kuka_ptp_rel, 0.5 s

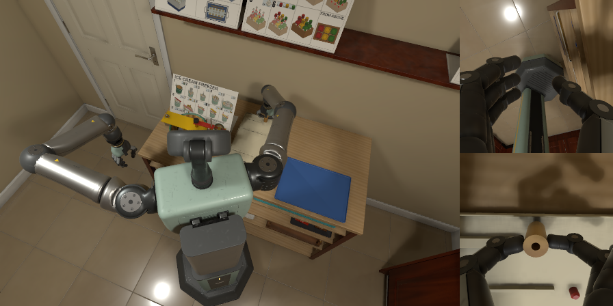R joints 87 38 -127 45 -51 15 -133, 671 -507 37, 16 -12 -98, -49 -87 3, 22, tips 0 -21 128, 23 96 134, 0 18 129, -23 96 134. L joints 118 59 -129 114 -70 7 -100, 466 342 171, 0 -1 -100, 48 -88 1, 38, tips 0 29 145, 23 -27 146, 0 -27 146, -23 -27 146. Torso joints 840. Base. Camera -310 22 1327, 51 -15 -85, -24 -97 3

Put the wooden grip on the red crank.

R: PTP_REL {A1 3.41, A2 1.68, A3 1.23, A4 5.12, A5 -3.51, A6 -2.73, A7 3.20}
R: GRIP(5.2)
R: SET_thumb({thumb_x 0.0, thumb_y 0.9, thumb_z 0.3})
R: SET_index({index_x 0.0, index_y -10.4, index_z 6.2})
R: SET_middle({middle_x 0.0, middle_y -1.4, middle_z 1.2})
R: SET_ring({ring_x 0.0, ring_y -10.4, ring_z 6.2})
L: GRIP(38.4)
